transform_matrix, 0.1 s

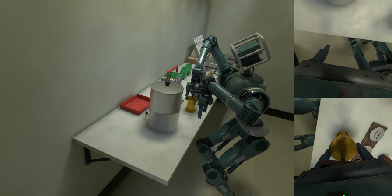R 343 -71 906, 0 0 -100, 99 15 0, 80. L 341 224 947, -1 0 -100, -54 -84 0, 81. Base. Camera 701 1350 1574, -1 -90 -44, -100 -2 6
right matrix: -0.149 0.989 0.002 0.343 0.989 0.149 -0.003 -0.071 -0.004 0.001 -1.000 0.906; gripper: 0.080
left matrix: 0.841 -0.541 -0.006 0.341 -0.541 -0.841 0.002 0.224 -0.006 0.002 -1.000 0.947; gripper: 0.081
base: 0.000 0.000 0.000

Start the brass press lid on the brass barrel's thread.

right matrix: -0.175 0.985 -0.006 0.343 0.985 0.175 -0.007 -0.070 -0.006 -0.007 -1.000 0.903; gripper: 0.093
left matrix: 0.841 -0.541 -0.006 0.341 -0.541 -0.841 0.001 0.224 -0.006 0.002 -1.000 0.947
